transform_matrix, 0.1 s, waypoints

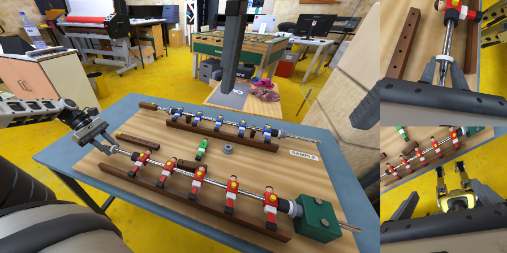R 277 37 417, 0 0 -100, 0 -100 0, 110. L 274 506 62, 14 -69 -71, -98 -20 0, 30. Base. Head 33 39. Camera 112 46 484, 66 42 -63, 54 -84 0
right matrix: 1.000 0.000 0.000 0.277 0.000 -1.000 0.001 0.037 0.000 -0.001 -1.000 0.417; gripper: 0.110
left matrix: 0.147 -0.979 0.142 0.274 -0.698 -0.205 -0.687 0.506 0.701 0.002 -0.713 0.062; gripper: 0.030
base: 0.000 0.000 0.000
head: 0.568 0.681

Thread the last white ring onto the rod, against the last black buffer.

left matrix: 0.155 -0.977 0.146 0.287 -0.692 -0.213 -0.689 0.446 0.705 0.006 -0.709 0.063; gripper: 0.000
base: 0.000 0.000 -0.001
head: 0.569 0.679
